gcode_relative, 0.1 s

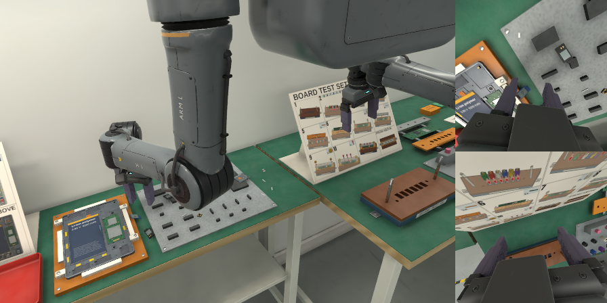R 239 -351 175, 1 -21 -98, -4 -98 20, 94. L 393 330 43, 1 0 -100, -64 -77 0, 47. Base. Camera -362 405 587, 78 -38 -49, -46 -89 -6

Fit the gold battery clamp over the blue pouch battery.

T2 G91 G1 X10.2 Y-15.4 Z-0.2 A-0.1 B-0.2 C7.9 S47.5
